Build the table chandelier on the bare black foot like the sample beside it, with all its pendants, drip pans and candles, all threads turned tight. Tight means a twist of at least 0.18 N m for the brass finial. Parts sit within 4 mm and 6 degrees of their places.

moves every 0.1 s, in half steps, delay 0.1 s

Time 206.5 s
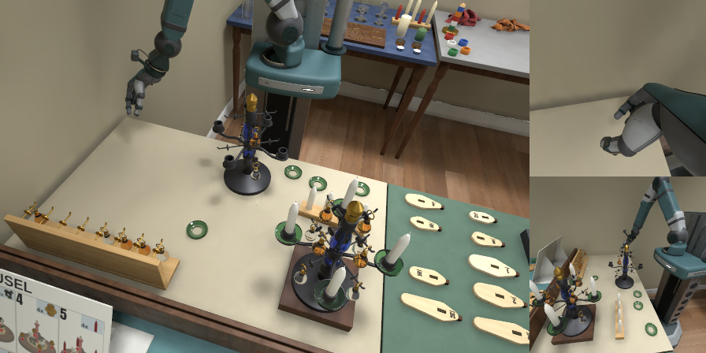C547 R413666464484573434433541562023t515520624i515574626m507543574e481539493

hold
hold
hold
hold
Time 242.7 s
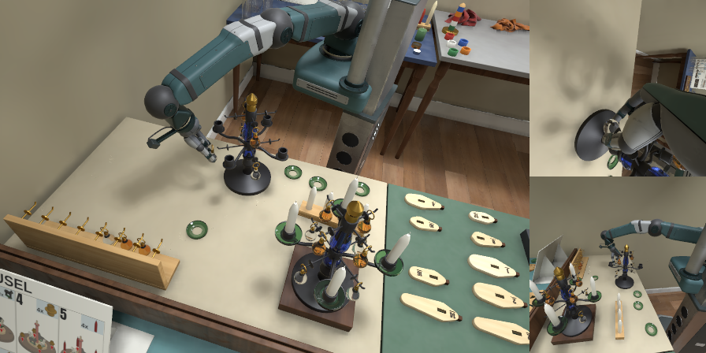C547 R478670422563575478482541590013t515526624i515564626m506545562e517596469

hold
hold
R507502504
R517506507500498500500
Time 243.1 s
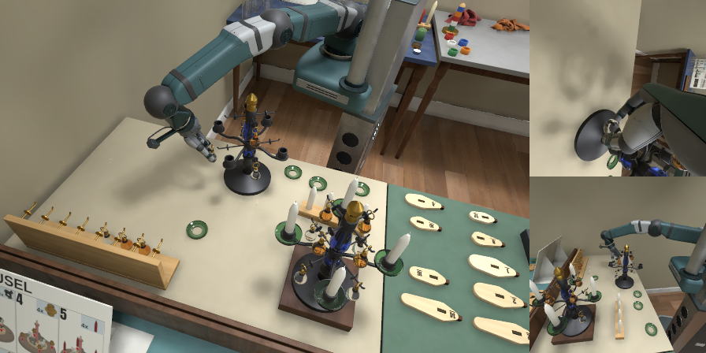C547 R478670423563575479482541590013t515526624i515564626m506545562e517595469

R523506508
R523506508500498500500
R521508508500498500500
R519510507500498500500
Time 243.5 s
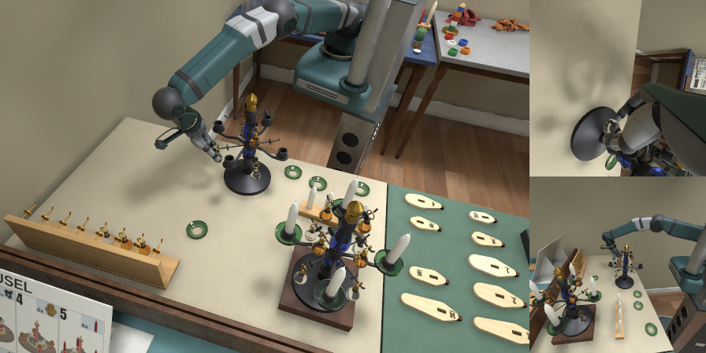C547 R482672424563575479481541589013t515526624i515564626m506545562e518588469

R513510505
R505510503
hold
hold
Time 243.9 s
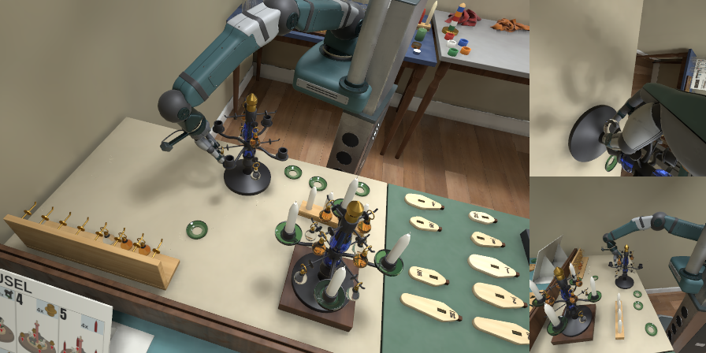C547 R484673425563575480481541589013t515526624i515564625m506545562e519587469

hold
hold
Rt502507499i501494499
R501502498500498500500t500502500i500498500
R503502495t500499500i500501500
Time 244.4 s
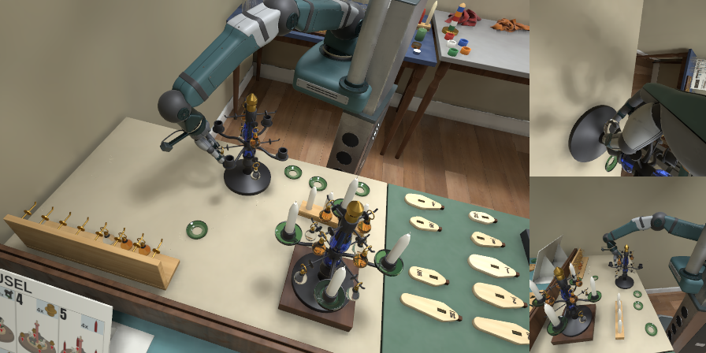C547 R484673425563575480480541589014t515525624i515564626m506545562e519587469

R507502492500498500500t500497500i500503500
R506500494t500495500i500505500
Rt501493500i500509500m500499505
Rt501497500i500507500m500499506
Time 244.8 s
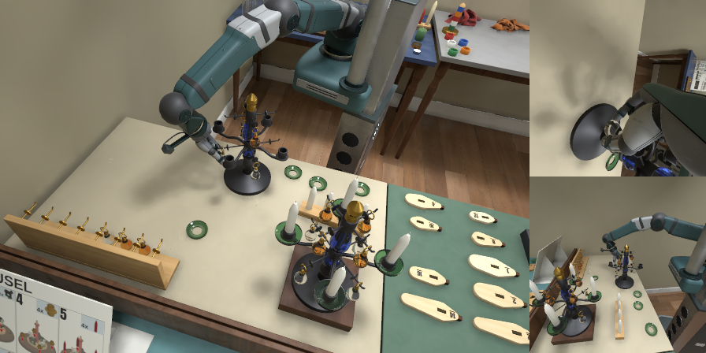C547 R485674424564575480480541589023t515519624i515571626m506544565e519587468

Rm500500506
Rt500501500i500501500m500500506
R497496501m500500506
R487480502496498500500
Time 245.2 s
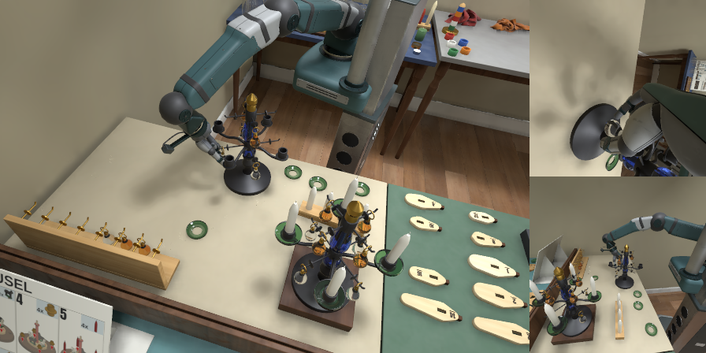C547 R485673424564575480480541589024t515520624i515574626m506544572e519587468

R477466503494494499500
R481464501488486497500m500500501
R491470495483476497500
R499474490480470498500
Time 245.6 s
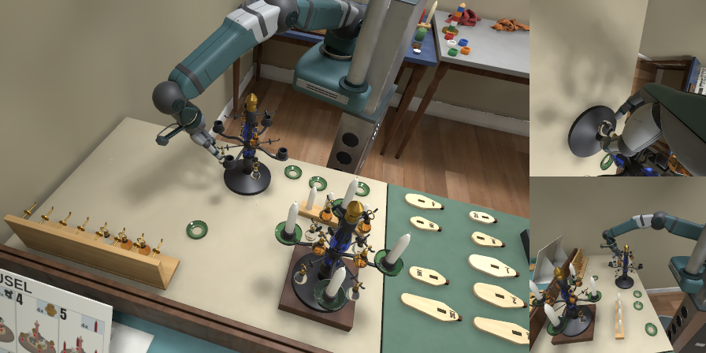C547 R481667424567572480472549583024t515520624i515574626m506543574e519584470

R500476488480470498500
R500476488480470498500
R500476488480468498500
R502476489483468497500
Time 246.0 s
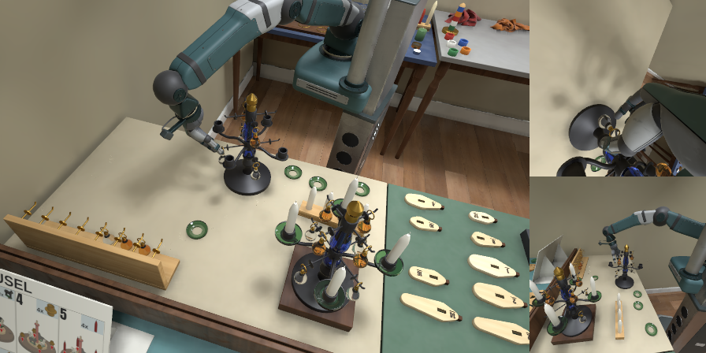C547 R482661421572568487454561564024t515520624i515574626m506543574e520579471

R500476488482470499500
R500476488484470500500
R499478490484470500500
R500482493488476500500
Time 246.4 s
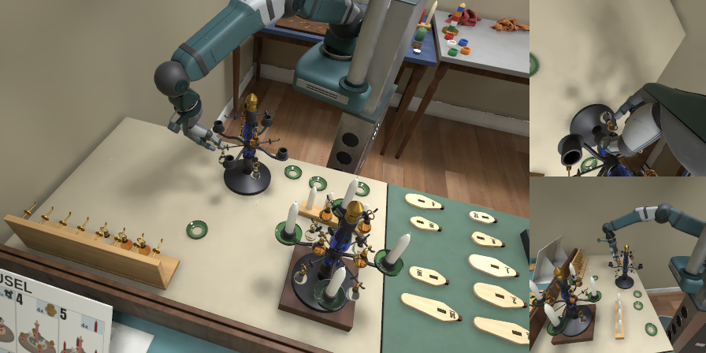C547 R482657419574567494443567548024t515520624i515574626m506543574e522576471

R500488496491484499500
R499494497496490500500
hold
R500498500500500500500
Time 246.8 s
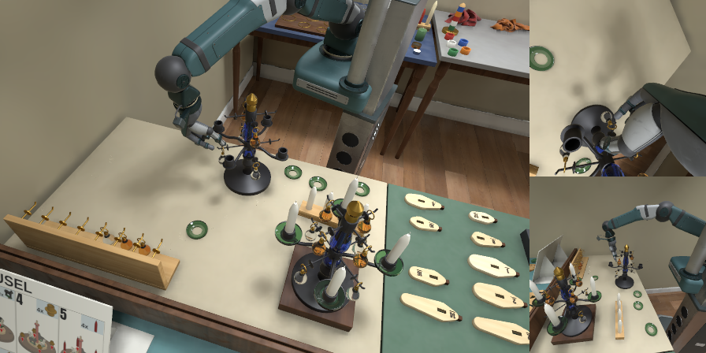C547 R481655418574567498439569540024t515520624i515574626m506543574e522575472

hold
R502502501500502500500
R497514501503510502500
R493526500508520502500
R489538503512530503500
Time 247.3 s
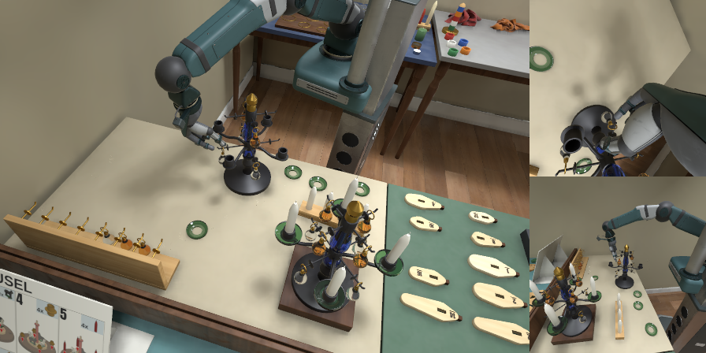C547 R481657418574567495441568544024t515520624i515574626m506543574e522577471

R486546504514534504500
R483548509512534503500
R485544514512528503500
R511536525514520496500
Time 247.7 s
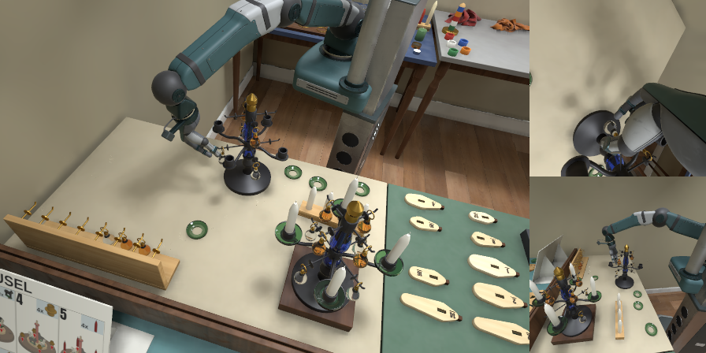C547 R478666419570569485452562563024t515520624i515574626m506543574e519585470

R538530531514510492500
R544524520
R531520506504498498500
R515512497
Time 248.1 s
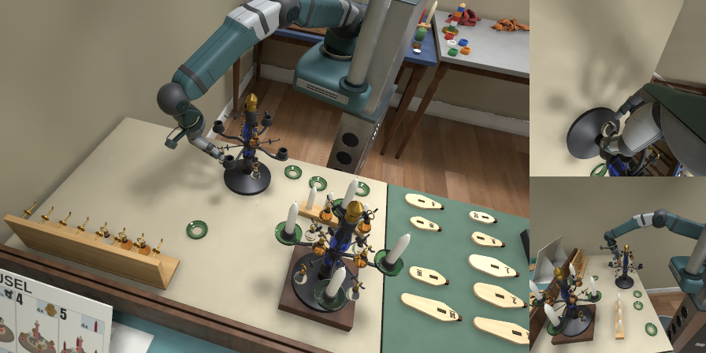C547 R484672424572568486459558570024t515520624i515574626m506543574e520582470

hold
hold
hold
Rt500505500i500493500
hold
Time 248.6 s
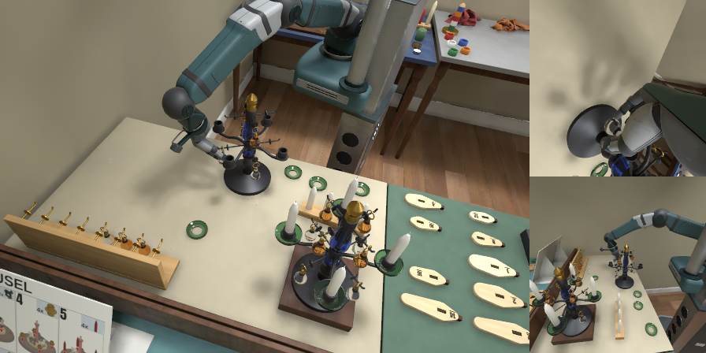C547 R485673424572568487459558570022t515521624i515573626m506543574e520583470

Rt500505500i500493500
Rt500504500i500493500
Rt500504500i501493500
Rt500501500i500496499
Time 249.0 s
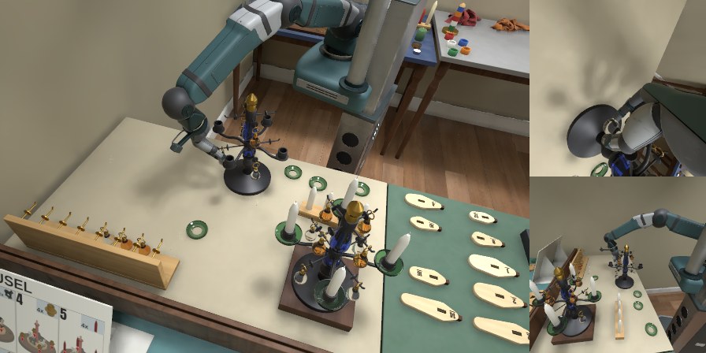C547 R485673424572568487458558570015t515525625i515566626m506543574e520583470

Rt500506499i501493498m500500499
Rt501509498i501491497m500500497
hold
Rt500510498i501490498m500500497
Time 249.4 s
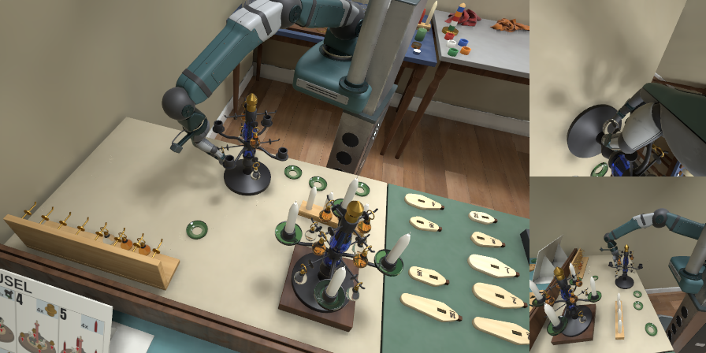C547 R485673424572568487458558570013t515525625i515564626m506544572e520583470

Rm500500497
Rm500500497
hold
R499498502502502501500t501509498m500500497
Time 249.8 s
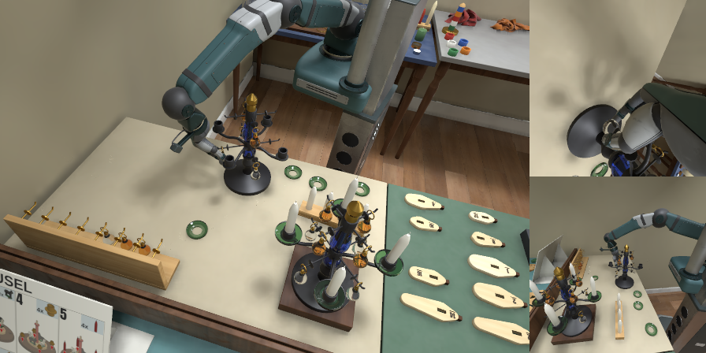C547 R485673424572568487458558570013t515526625i515564626m507544569e520583470

R499492502503508502500
R499490502505512503500
R499492502507516504500m500500497
R498496503509518505500
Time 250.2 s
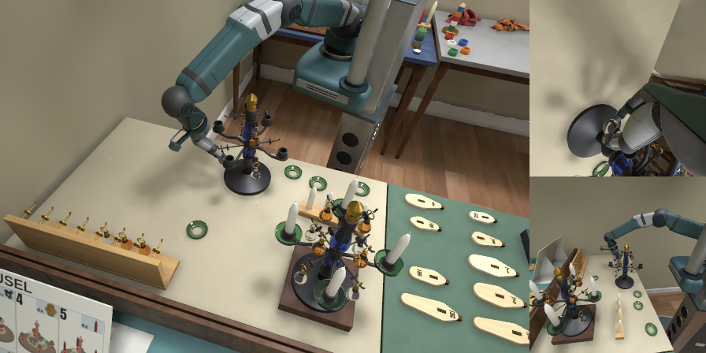C547 R485672424570569484462555574013t515526625i515564626m507544566e520582470

R496496502510518503500
R499500502510516503500m500501498
R499504502507512504500
R500508500503508502500
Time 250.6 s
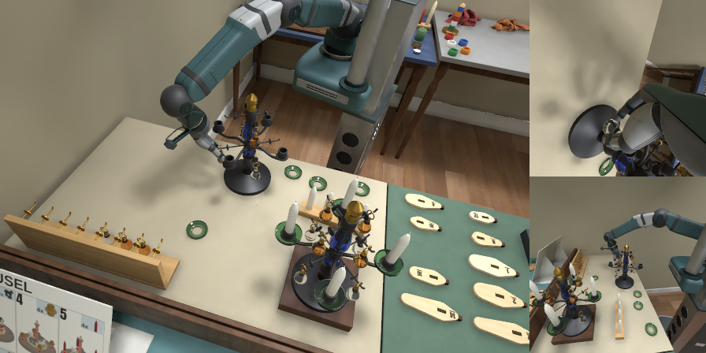C547 R484672424566573480470549582013t515526625i515564626m507545563e520583470

R500510500
R502508501
hold
hold
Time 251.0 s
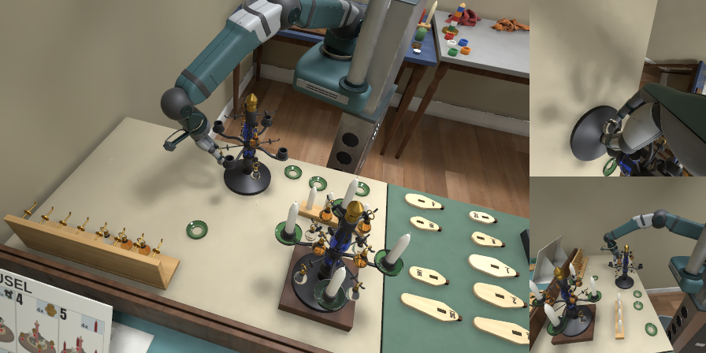C547 R484673424565573480472548583014t515526625i515564626m507545562e520583470

R500502500
hold
Rt501505499i501495499
Rt500501500i500501500
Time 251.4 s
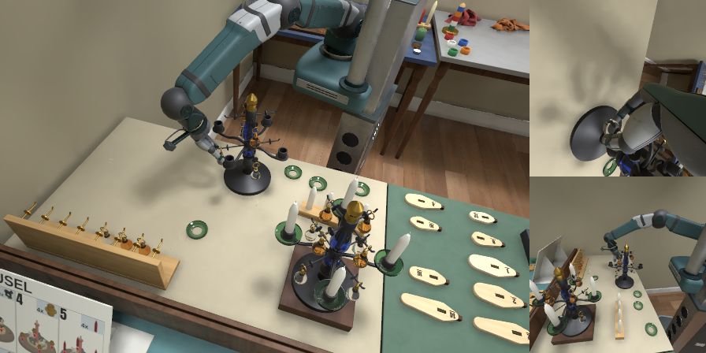C547 R484674424565573480472548583015t515524625i515564626m507545562e520584470

Rt500498500i500502500
Rt500496500i499504500
Rt500491500i500512499m500500502
Ri500510499m500497504
Rt501499500i501505499m500500507
Rm500500506
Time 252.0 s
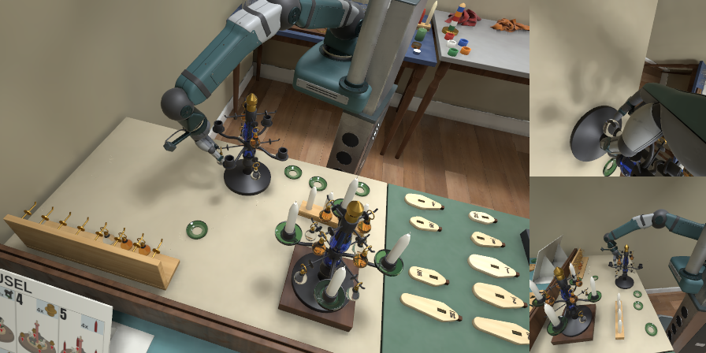C547 R484674424565573480472548583027t514517625i515575625m507543565e520584470

Ri500499500m500500506
Rt500502500m499500505
hold
hold
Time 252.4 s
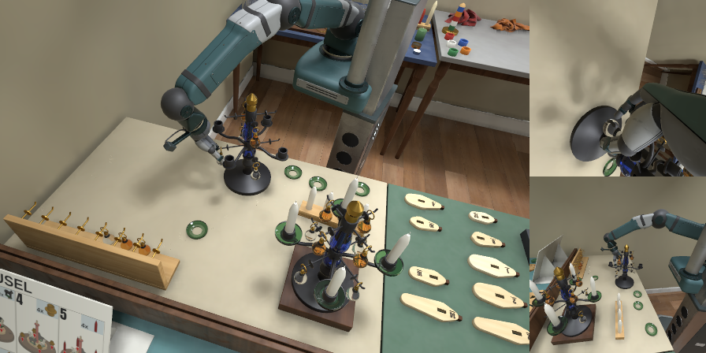C547 R484674424565573480472548583024t515520625i515574625m506544573e520584470

R485484510498504503500i500499500m500500501
R470470520493508508500
R469472530485508514500
R477484535480508523500
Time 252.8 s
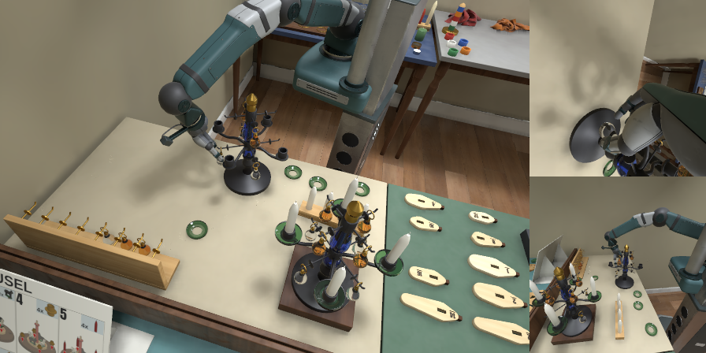C547 R480670427561575475473550582023t515520625i515574625m506544574e519577474

R484490537478508526500
R485492538477508528500
R486494536477508528500
R487494534480508527500
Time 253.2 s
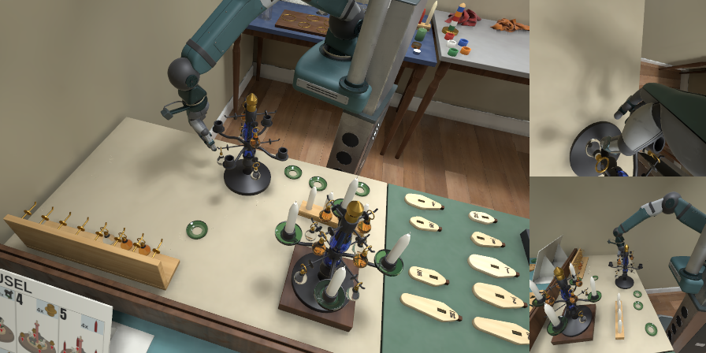C547 R475669434545580459467557575023t515520625i515573625m506544574e524560483

R490494526484506521500
R492496521488506516500
hold
R498500503
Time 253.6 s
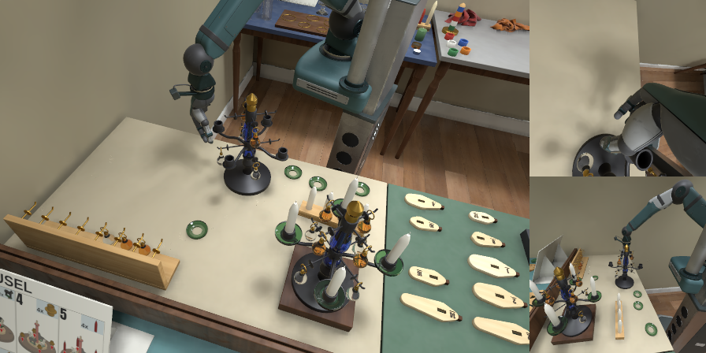C547 R473668439531580449462560571023t515520625i515573625m506544574e527553488

R498500499500500500500
R500500500
hold
R500502500
